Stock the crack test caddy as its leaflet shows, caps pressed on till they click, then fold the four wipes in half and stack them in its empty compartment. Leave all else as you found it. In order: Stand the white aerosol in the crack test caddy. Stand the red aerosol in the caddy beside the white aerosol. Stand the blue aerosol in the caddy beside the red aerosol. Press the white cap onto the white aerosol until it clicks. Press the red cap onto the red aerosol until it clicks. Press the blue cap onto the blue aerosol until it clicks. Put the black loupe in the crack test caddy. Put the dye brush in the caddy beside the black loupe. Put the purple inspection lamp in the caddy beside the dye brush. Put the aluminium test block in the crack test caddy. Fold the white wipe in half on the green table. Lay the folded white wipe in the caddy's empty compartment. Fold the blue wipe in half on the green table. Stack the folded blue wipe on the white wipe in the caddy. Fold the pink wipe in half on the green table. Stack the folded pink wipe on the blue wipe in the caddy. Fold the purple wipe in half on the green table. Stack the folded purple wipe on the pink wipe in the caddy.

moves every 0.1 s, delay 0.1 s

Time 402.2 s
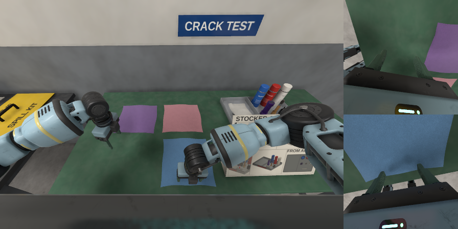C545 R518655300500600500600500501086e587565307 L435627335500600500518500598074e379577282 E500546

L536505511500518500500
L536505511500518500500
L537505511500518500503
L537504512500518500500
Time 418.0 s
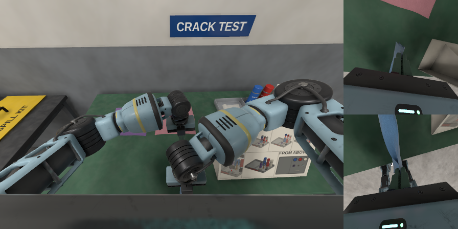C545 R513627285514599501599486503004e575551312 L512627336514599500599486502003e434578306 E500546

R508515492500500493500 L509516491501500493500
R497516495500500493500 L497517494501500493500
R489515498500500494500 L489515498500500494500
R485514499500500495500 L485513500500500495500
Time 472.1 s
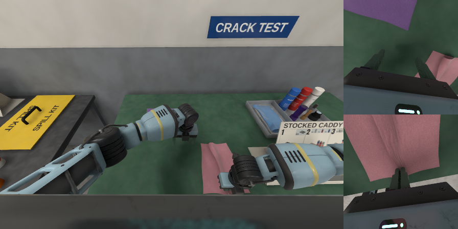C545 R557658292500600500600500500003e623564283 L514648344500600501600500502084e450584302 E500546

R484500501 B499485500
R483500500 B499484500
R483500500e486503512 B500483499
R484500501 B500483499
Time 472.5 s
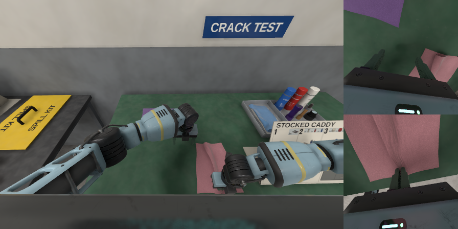C545 R550657293500600500600500501003e618567287 L514648344500600500600500502084e450584302 E500546

R483500502 B500483499
R482500500 B499483500
R483500500 B499483500
R483500501 B499483499
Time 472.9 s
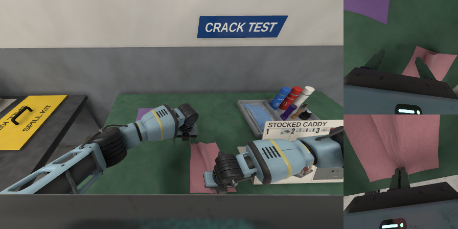C545 R543658293500600500600500501003e612569292 L514648344500600500600500502084e450584302 E500546

R483500501 B499483499
R483500501 B499483499
R483500501e485502509 B500484500
R483500501e485501509 B500484500
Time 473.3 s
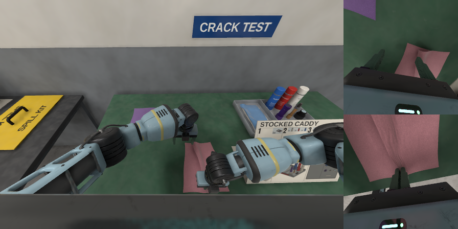C545 R535658293500600500600500501003e606571296 L514648344500600500600500502084e450584302 E500546

R484500501 B500484499
R485500500 B499485499
R486500500 B499486499
R485500500500499501500 B499486500
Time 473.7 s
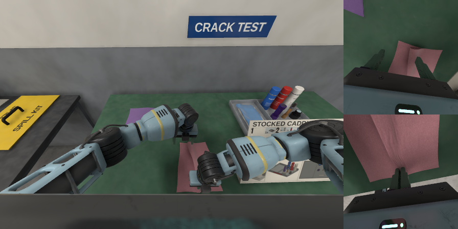C545 R528658294500600500600500501003e599572299 L514648345500600500600500502084e450584302 E500546

R486500501 B500486500
R487500501 B500487500
R488500501 B500488499
R489500500 B499489499
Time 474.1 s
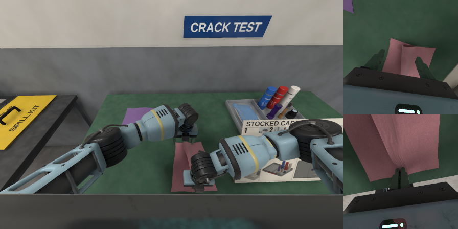C545 R522658294500600500600500502003e594574301 L514648345500600500600500502084e450584302 E500546

R490500500 B499490500
R491500500 B500492500
R492500501 B500493500
R493500501 B500493499
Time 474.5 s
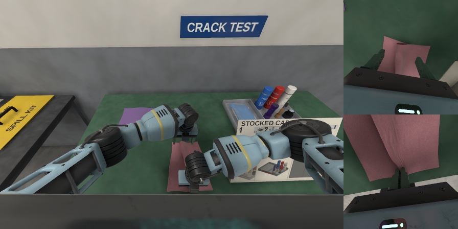C545 R518658294500600500600500502003e590576302 L514648345500600500600500502084e450584302 E500546

R494499500e492498504 B500494500
R496499500 B500495500
R496500501 B500496500
hold
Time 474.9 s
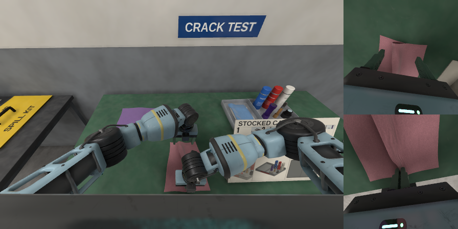C545 R516658294500600500600500502003e587575303 L514648345500600500600500502084e450584302 E500546

R499500499 B500499500
R499500499
hold
hold
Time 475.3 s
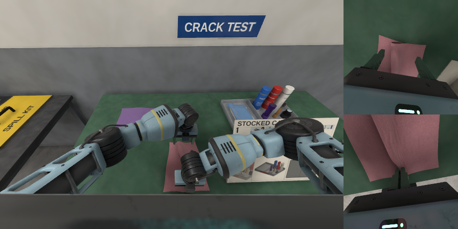C545 R515658294500600500600500502003e587575303 L514648345500600500600500502084e450584302 E500546

L498505500500500500490
L496509501500500500477
L494512501
L495512501500500500495
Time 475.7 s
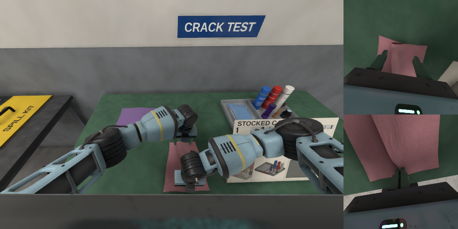C545 R515658294500600500600500502003e587575304 L514649345500600500600500502069e450585302 E500546

L496512501
L498511500
L499511500
L499511500
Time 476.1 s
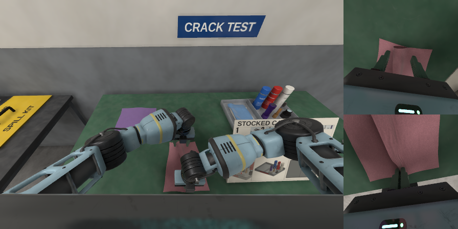C545 R515658294500600500600500502003e587575303 L512655345500600500600500502057e450587301 E500546

L500509500
L500507500
hold
L500503500
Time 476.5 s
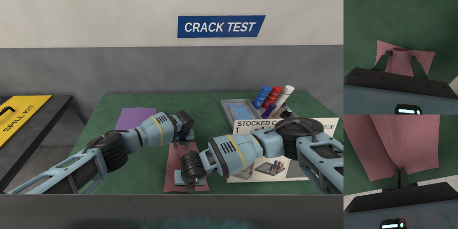C545 R515658294500600500600500502003e587575304 L512658345500600500600500502056e451588300 E500546

hold
hold
L500503500499500500509
hold
L500502500500500501500
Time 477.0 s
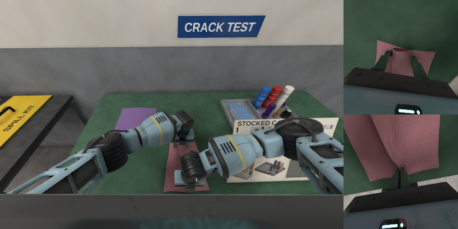C545 R515658294500600500600500502003e587575304 L511658345501600500600499502063e451588300 E500546

hold
L501502500500500500508
hold
L501502499500500501508
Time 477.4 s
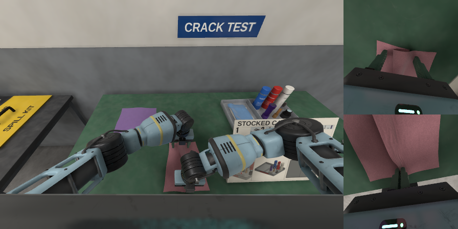C545 R515658294500600500600500502003e587575304 L511658345501600500600499502071e451588300 E500546

hold
L502502499500501500509
hold
L501502499500500500508
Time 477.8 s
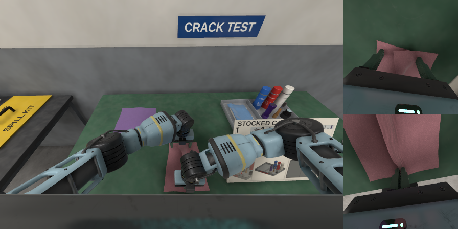C545 R515658294500600500600500502003e587575304 L511658345501600500600499501087e450588300 E500546

hold
L501502499499500501509
hold
L502502499500500500508
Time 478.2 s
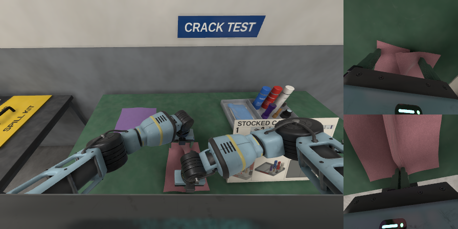C545 R515658294500600500600500502003e587575304 L511658345500600500600500502102e450588300 E500546

hold
hold
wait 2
L501499499
L502497499499500501490
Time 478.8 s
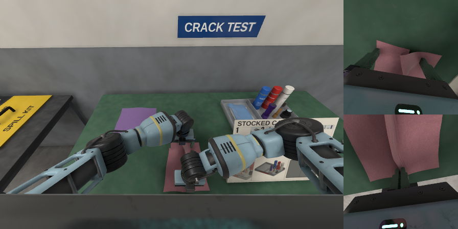C545 R515658294500600500600500502003e587575304 L511658345501600500600499502109e450588300 E500546

L502495500
L503495500500500500478
L504496499
L505497499500500500488
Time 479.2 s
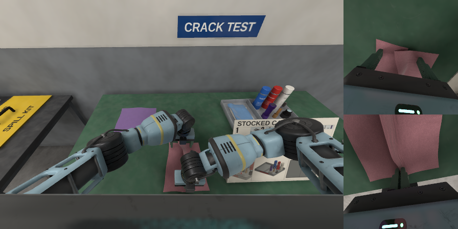C545 R515658294500600500600500502003e587575303 L512657345500600500600500502087e451587300 E500546

L505498500
L504499500
L503499499
hold
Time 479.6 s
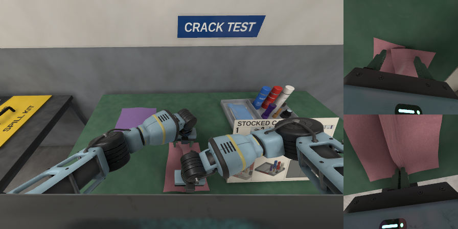C545 R515658294500600500600500502003e587575303 L514656345500600500600500502075e453587300 E500546

hold
L500500500
L500500500500500500485
hold
hold
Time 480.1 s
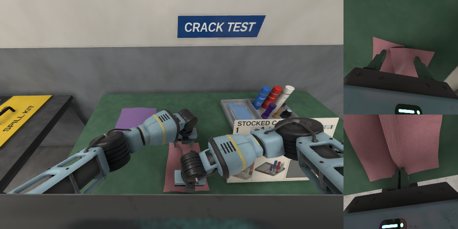C545 R515658294500600500600500502003e587575303 L515656345500600500600500502073e453587300 E500546

hold
L500500500500500500488
hold
hold
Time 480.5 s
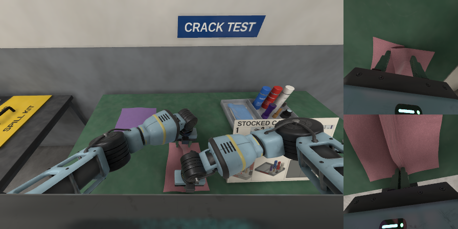C545 R515658294500600500600500502003e587575304 L515656345500600500600500502054e453587300 E500546

hold
L500500500500500500489
hold
L500500500500500500490
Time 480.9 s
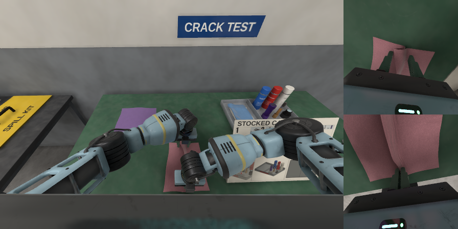C545 R515658294500600500600500502003e587575304 L515655345500600500600500502042e453587300 E500546

hold
L500501500500500500490
hold
hold
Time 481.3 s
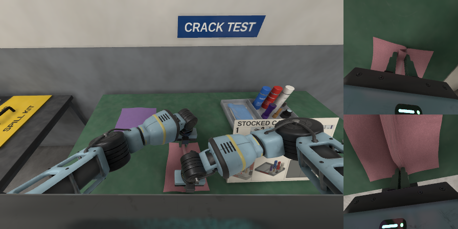C545 R515658294500600500600500502003e587575303 L514656345500600500600500502018e453587300 E500546

hold
L500500500500500500492
hold
L500500500500500500492
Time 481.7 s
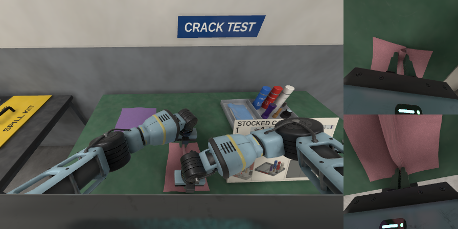C545 R515658294500600500600500502003e587575303 L515656345500600500600500502016e453587300 E500546

L500500500500500500492
L500500500500500500493
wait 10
R500494500 L500495500
R500488500 L500489500
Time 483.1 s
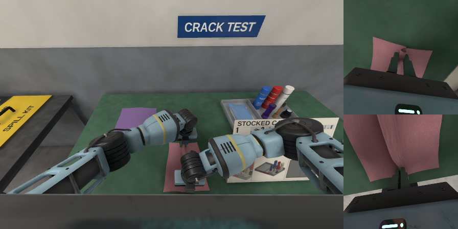C545 R515658294500600500600500502003e587575303 L515656345500600500600500502015e453587300 E500546

R500484500 L500484500
R500482499 L500483498
R501482498500500499500 L501483497
R503482497 L503483496
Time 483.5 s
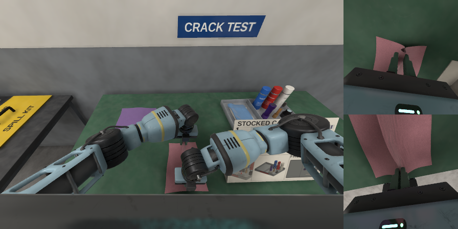C545 R515651294500600500600500502003e588572304 L515649344500600500600500501015e451585301 E500546

R505479495500500498500 L506479494500500498500
R507475492499500497500e501484504 L508475492500500497500
R509473490500500496500e501482505 L509474490500500496500
R510472489500500496500 L509474489500500496500
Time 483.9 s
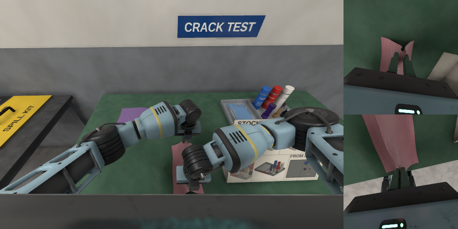C545 R517640291503600500600497502003e589567306 L517639341503600500600497501015e448583303 E500546

R510473488500501496500 L509474489499500497500
R510473489500501496500 L510474489500500497500
R508478491499500497500 L508479491500500497500
R506484494499499498500 L505485494
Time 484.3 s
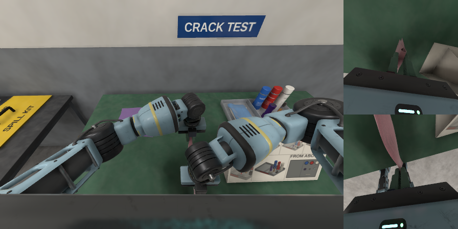C545 R522629287508600501600492501003e590560307 L521628336509600501600491501015e447581304 E500546

R503492497 L503492497
R501498499500500499500
hold
R500500500
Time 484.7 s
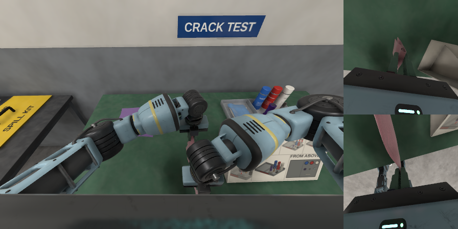C545 R523626285510599500599490502003e590558307 L522625335509600500600491502015e447580304 E500546

hold
hold
R502504494500500498500 L502504494500500497500
R503509488500500496500 L503509488500500495500
